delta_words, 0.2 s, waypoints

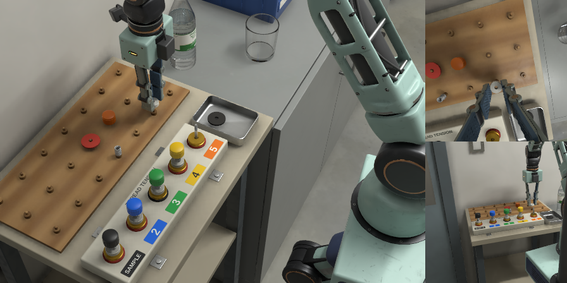R -115 900 901, 0 100 1, 47 -1 88, 24. Camera 961, 1 76 65, 100 -1 0

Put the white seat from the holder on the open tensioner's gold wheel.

R right 8 up 43 near 8 tipaway 0 close 6
